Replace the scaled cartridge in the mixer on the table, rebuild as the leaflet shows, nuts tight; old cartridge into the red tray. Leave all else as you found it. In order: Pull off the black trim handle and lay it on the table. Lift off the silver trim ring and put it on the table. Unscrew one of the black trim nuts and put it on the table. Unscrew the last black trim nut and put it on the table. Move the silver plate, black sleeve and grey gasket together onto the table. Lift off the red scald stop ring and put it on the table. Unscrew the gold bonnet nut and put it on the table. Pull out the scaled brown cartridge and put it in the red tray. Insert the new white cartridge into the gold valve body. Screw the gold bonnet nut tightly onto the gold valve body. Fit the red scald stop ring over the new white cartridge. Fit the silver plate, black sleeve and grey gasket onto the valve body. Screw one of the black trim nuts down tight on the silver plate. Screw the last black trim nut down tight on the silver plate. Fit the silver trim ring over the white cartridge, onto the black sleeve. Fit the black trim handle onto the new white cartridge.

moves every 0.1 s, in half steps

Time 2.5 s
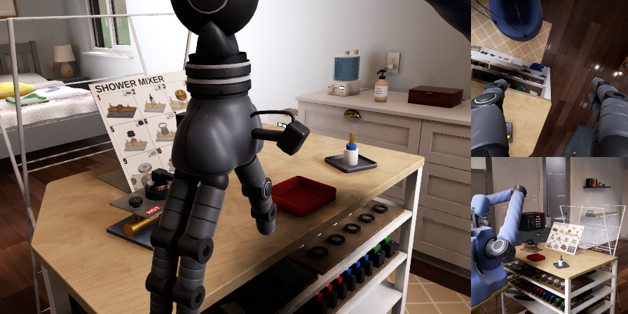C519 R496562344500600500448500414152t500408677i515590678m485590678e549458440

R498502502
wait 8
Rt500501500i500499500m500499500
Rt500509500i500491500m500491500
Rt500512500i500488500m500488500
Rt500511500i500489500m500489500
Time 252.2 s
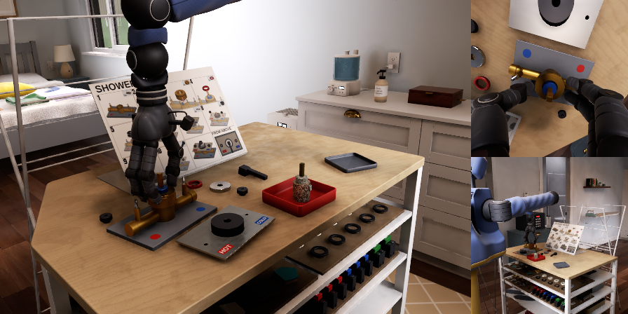C519 R458585447500600500469500405059t500459677i515540678m485540678e540470506

R496502500500398500500e508442500
R496504500500398498500
R494502500500398498500
R494504498500400500500e508442494
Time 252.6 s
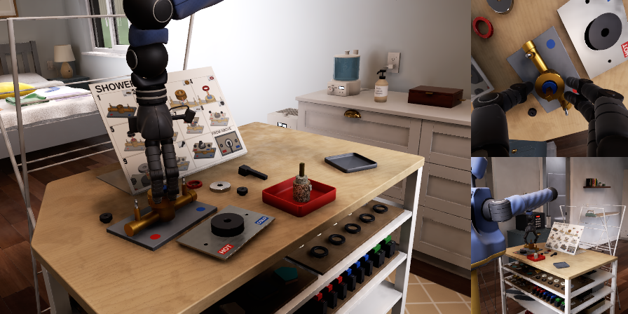C519 R458585447500600500543500410059t500459677i515540678m485540678e539462503

R494504498500398500500
R498504498500398500500
R496504500500398500500
R496504500500398500500e507436484
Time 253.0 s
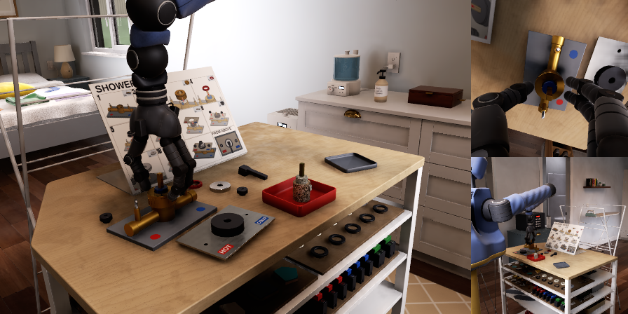C519 R458585447500600500593500463059t500459677i515540678m485540678e538454500

R496502498500394500500
R496502498502392500500
R496504500502392498500
R496504498500394498500e509434474
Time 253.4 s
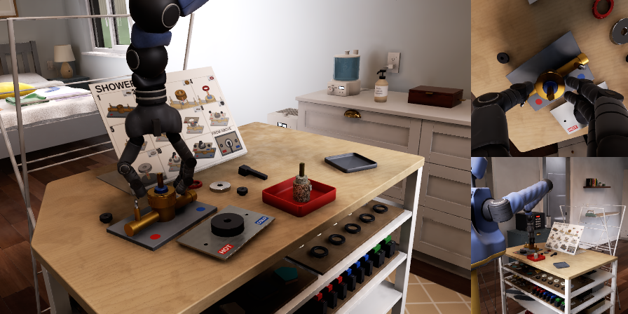C519 R458585446500600501592500540059t500459677i515540678m485540678e537445493

R498504498500394498500
R498504500500394500500
R498504500500394500500e511432468
R496502500500392500500
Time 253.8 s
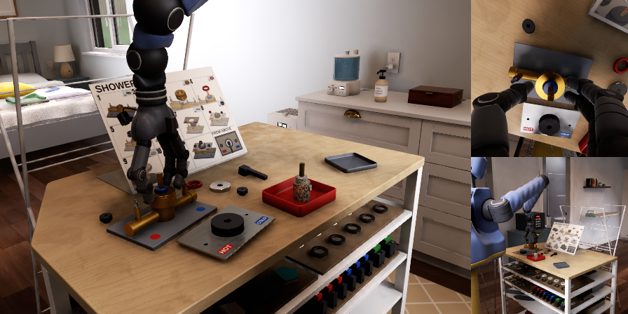C519 R458585446500600501536500593059t500459677i515540678m485540678e536436485

R498504498500396498500
R496512500500420498500e510464488
R496518500500446500500e511492518
R496516502498472500500e515494527
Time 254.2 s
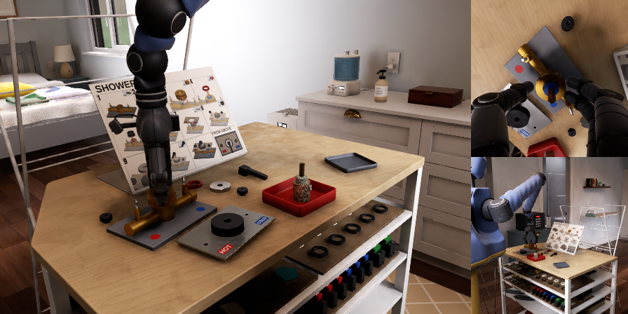C519 R458586446500600501477499597059t500459677i515540678m485540678e535433481

Re514482514
hold
hold
hold
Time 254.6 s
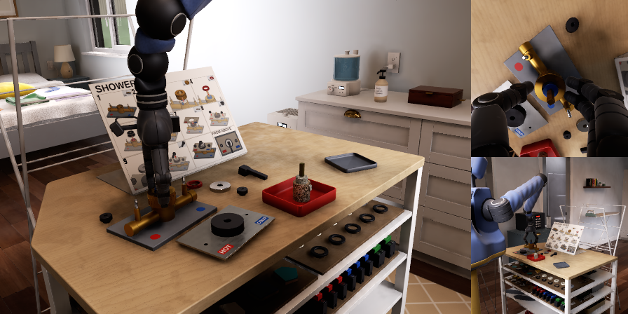C519 R458587446500600500473500596059t500459677i515540678m485540678e535435483

hold
Rt500505500i500495500m500495500
Re514484514
Rt500505500i500495500m500495500
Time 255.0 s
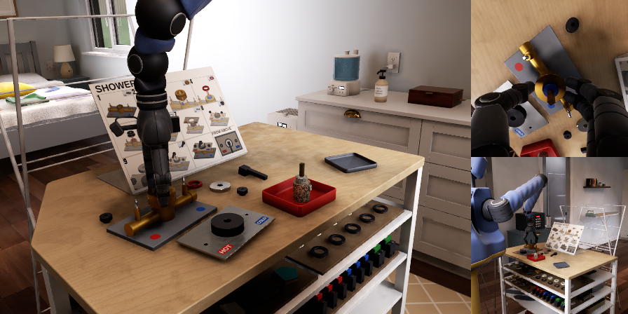C519 R458587446500600500473500596053t500462677i515537678m485538678e535435483

Rt500501500i500499500m500499500
R496504500t500507499i500494499m500494499
Rt500515496i500489497m500489497
Rt500521494i500484496m500484496
Rt500519494
R496504500500520500500t500520494i500484496m500484496
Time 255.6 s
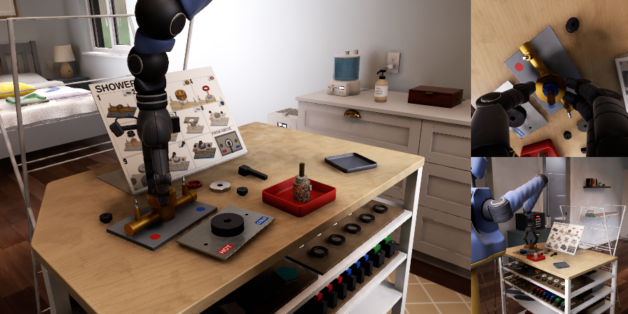C519 R458587446500600500474500597049t500464676i515536678m485536678e535436484

R496504500500562500500
R496504500500596500500
R496504500500606500500
R496504500500608500500
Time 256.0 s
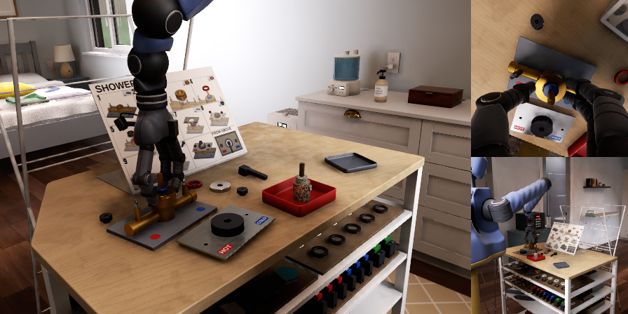C519 R458587446500600500540500592049t500464676i515535678m485536678e536443491

R496504500500610500500
R496504500500610500500
R496504500500608500500
R496504500500606498500e515520533
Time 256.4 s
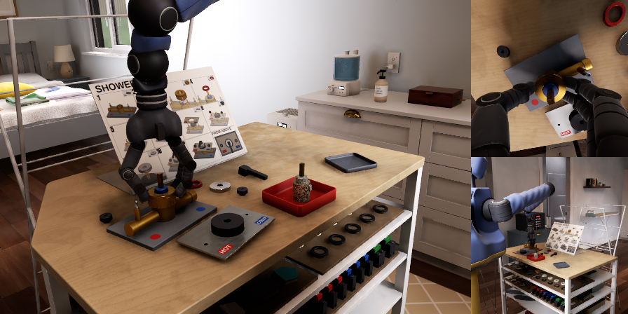C519 R458587447499600500594501535049t500464676i515535678m485536678e537453498

R496504500500606498500
R496504498500604500500
R498504498500604500500e515520531
R498504500500602500500
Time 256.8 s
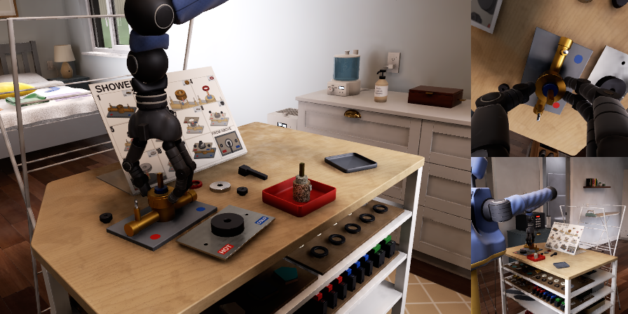C519 R458587447500600500592500460049t500464676i515535678m485536678e538461503

R498504498500604500500
R498504498500604500500e515518527
R498504498498604500500
R498504498498604500500
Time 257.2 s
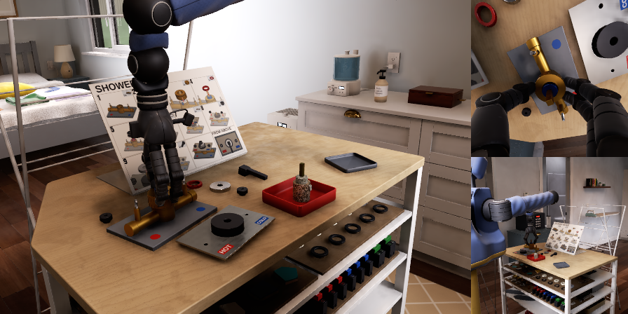C519 R458587447499600500538500408049t500464676i515535677m485535677e539469506

R496504498500604500500e511514518
R496504498500598500500
R496504498500574500500e510490512
R496504498498544498500e508464506
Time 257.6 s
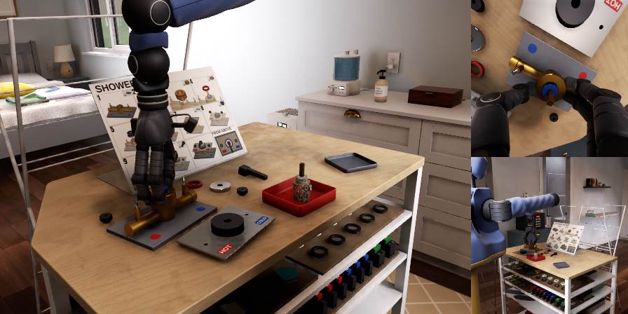C519 R458587447500600501478500403049t500464676i515535678m485535677e540474507

R496504498500528498500e508450504
R496504498500524500500e508448502
R496504498500524500500e510448504
R496504500498524500500
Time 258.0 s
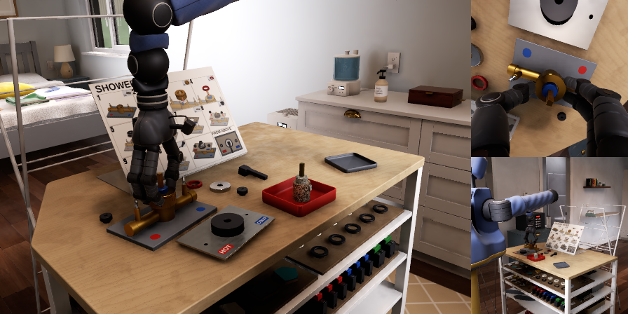C519 R458587447500600501461501408049t500464676i515535678m485535677e539467505

R496504500498524500500e512478512
R496504500500524500500e512472510
R496504498500518500500e510466506
R496504498500512500500
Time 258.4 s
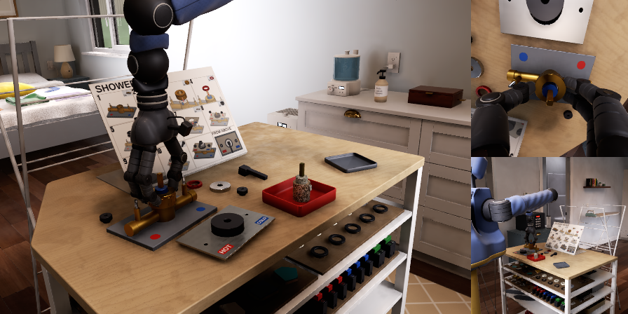C519 R458587447500600501448500415049t500464676i515535678m485535677e539465504

R496504500500498500500
hold
hold
hold
hold
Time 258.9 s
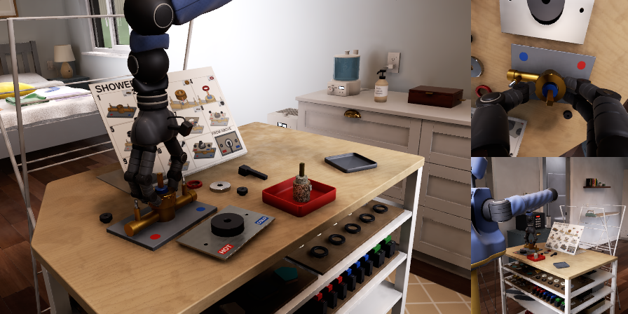C519 R459587447500600501449501414049t500464676i515535678m485535677e539465504

R496504500500512500500
R496504498498522500500
R496504498498516500500
hold
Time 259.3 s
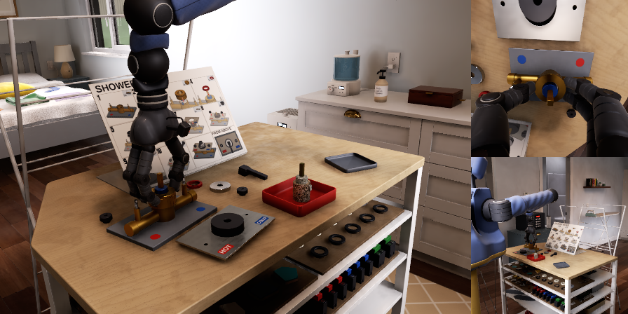C519 R459587447500600500441500419049t500464676i515535678m485536677e539466505

hold
R496504498500504500500t500515496i500489498m500488498
Rt500505499i500496499m500496499
Rt500499500i500501500m500501500
R496502500t500498500i500502500m500502500
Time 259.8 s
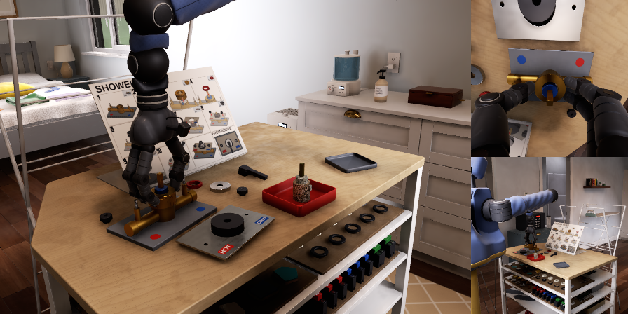C519 R459587447500600500441500419052t500462676i515536678m485537678e539466504

R496488500t500497500i500503500m500503500
R496468500i500503500m500503500
R496446500e518424505
R498434500t500498500i500502500e520404499
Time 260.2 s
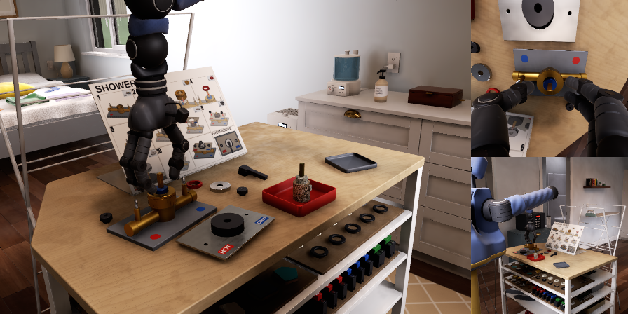C519 R458578447499600500440500420057t500460676i515539678m485540678e540460505

R496440498
R496462500
R496484502i500501500
hold
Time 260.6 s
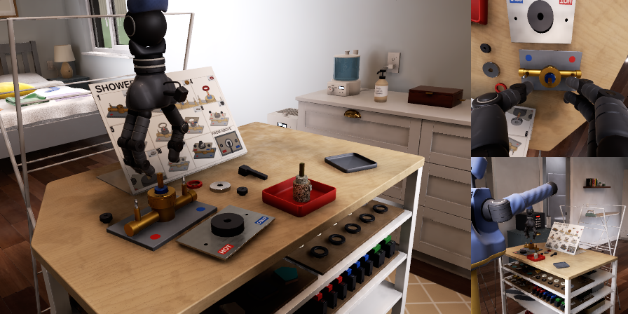C519 R459570447500600500440500420059t500458676i515540678m485540678e541452504

hold
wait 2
R496504498
R496504498
R494504496
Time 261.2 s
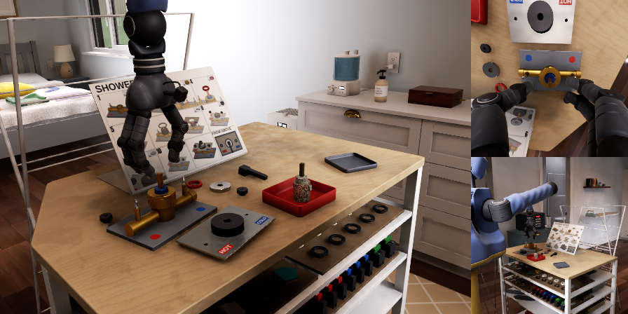C519 R459570447500600500440500420059t500458676i515540678m485540678e541452504

hold
R496504498
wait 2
Rt500497501i500503501m500503501
Rt500485505i500515504m500515504
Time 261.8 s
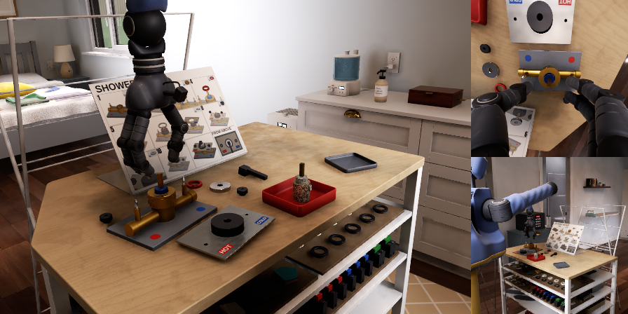C519 R459570447500600500440500420059t500458676i515540678m485540678e541452503

Rt500472505i500533504m500533504
Rt500461501i500538501m500538501
R496504500t500466497i500536497m500536497
Rt500478496i500522496m500522496
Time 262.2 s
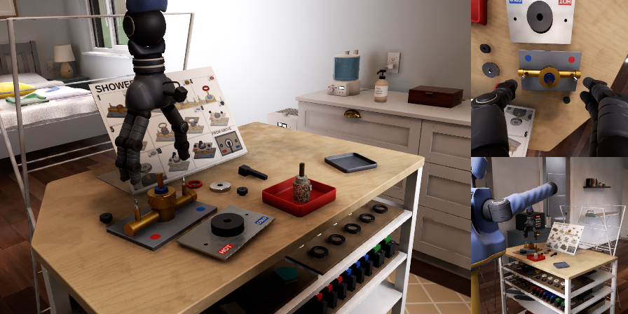C519 R459570447500600500440500420136t500420680i515579681m485579681e541452503

Rt500487496
hold
Rt500497499
R496500502t500508500i500493500m500493500
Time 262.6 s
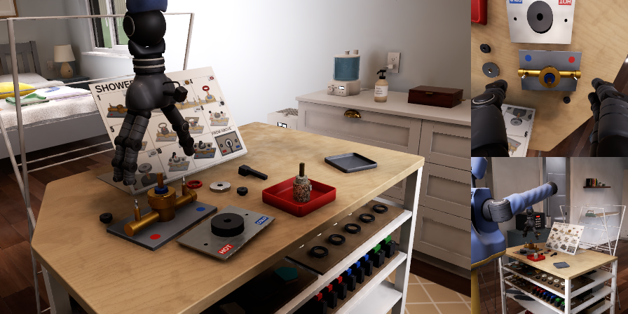C519 R459570447500600500440500420152t500408676i515590679m485590679e541452504

R498496508t500513500i500489499m500489499
R503494524498498500500i500489499m500490499
R509498544t500509499i500490499m500490499
R512500564t500507500i500489500m500489500
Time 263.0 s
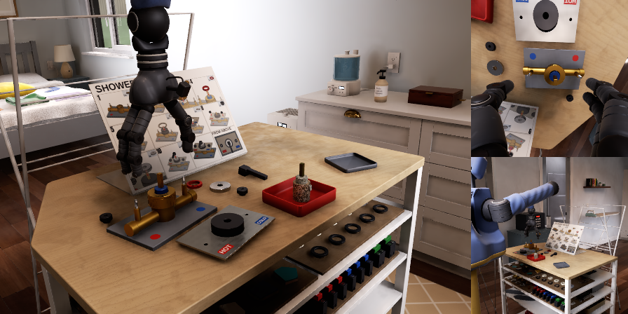C519 R460568452499600499441499419133t500421677i515577678m485577678e544451508

R517502581498500500500t500507500i500488500m500488500e554474560
R519506591t500506500i500488500m500488500e564476568
R521516595498500502500t500506500i500488500m500488500e564484568
R519532591t500507500i500488500m500488500e562496566
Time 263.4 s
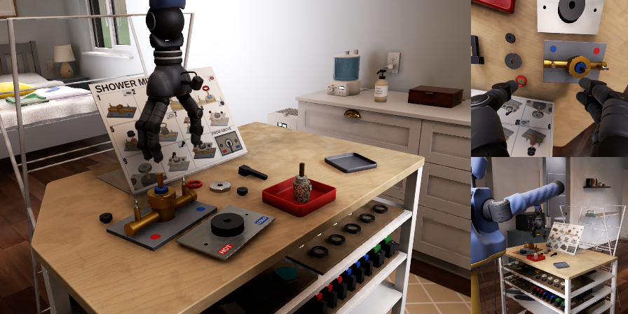C519 R465569470499600498441498419111t500430677i515563678m485563678e553451519

R517548583498498500500t500508500i500488500m500488500e556506560
R516566575498498500500t500509500i500488500m500488500e550514554
R512578562t500509500i500488496m500488496
R508582552500500502500t500509500i500488491m500488491
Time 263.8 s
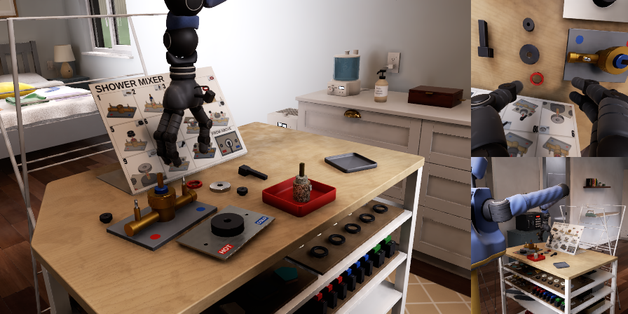C519 R469581486498600497442496419087t500439677i515548677m485549677e559458527

R507578540t500509500i500487484m500487485
R505564530498500502500t500509500i500488486m500488486
R501548518t500511494i500497492m500496492
R498530508t500512490i500497497m500497496
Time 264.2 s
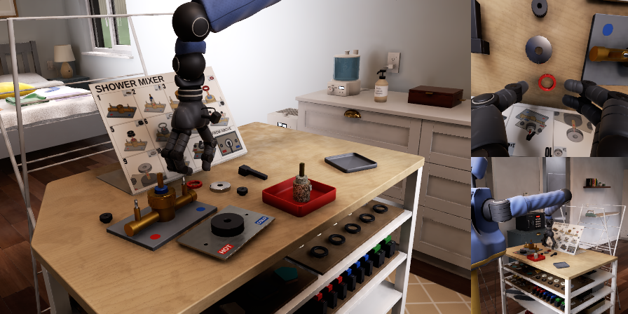C519 R470594493497600495442494419060t500451676i515533661m485533662e562466531

R498516502t500512485i500498498m500498498
Rt500512487i500497499
Rt500507497i500498499
Rt500497502i500499500m500499500
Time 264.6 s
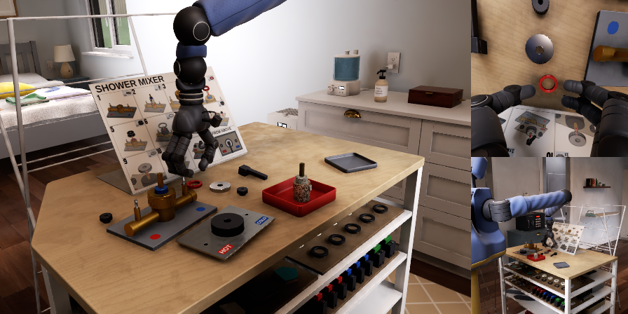C519 R471596493497600495442494419043t500466661i515532660m485532660e562467532

Rt500499498
Rt500501495
R496504502t500504495
Rt500504499i500496499m500496499
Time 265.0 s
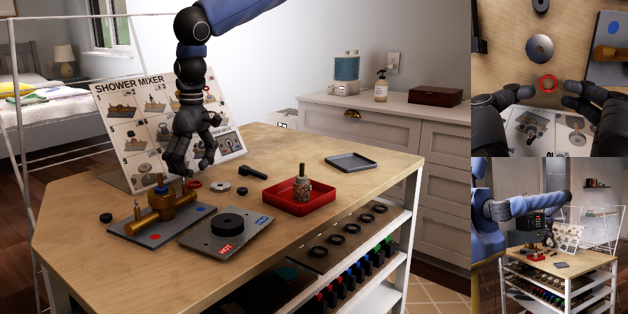C519 R470596493497600495442494419043t500466659i515531660m485531660e562467532

Rt500501500i500499500m500499500
Rt500501500i500501500m500501500
Ri500502501m500502501
hold
R496508500
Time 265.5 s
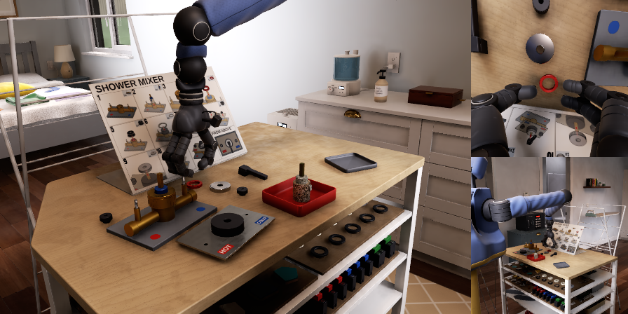C519 R470596494497600495442494419041t500468659i515531660m485531660e562467532

R496514502
R498516502
R498516500
R496514500e518480513
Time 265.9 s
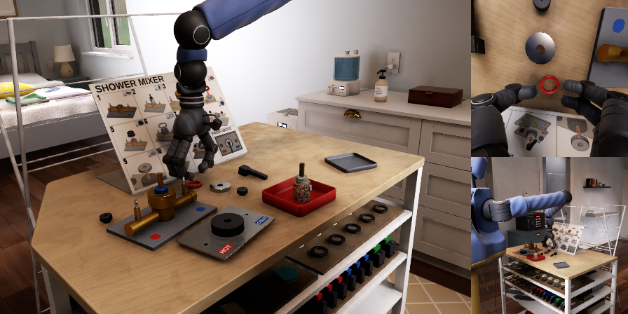C519 R471598494497600495442494419041t500468658i515531660m485531660e562469532

R496514500
R496514500
R496516500
R496516500
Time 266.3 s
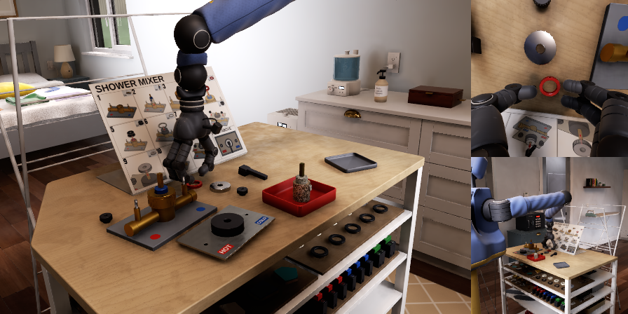C519 R471601494497600495442495419041t500468658i515531660m485531660e561469531

R496516500
R498516500
R498516500
R496516500
